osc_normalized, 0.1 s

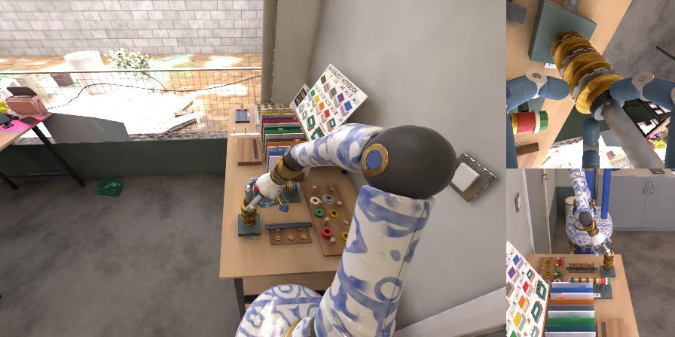R 474 123 151, 4 50 -86, 7 86 50, 43, tips 0 -30 132, 24 14 133, -25 15 132. Base. Camera 23 147 735, 74 -4 -68, -5 -100 0

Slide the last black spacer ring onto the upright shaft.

[-0.011, -0.099, 0.060, 0.000, 0.000, 0.000, 0.48, 0.000, 0.000, 0.000, 0.000, 0.000, 0.000, 0.000, 0.000, 0.000, 0.000, 0.000, 0.000]
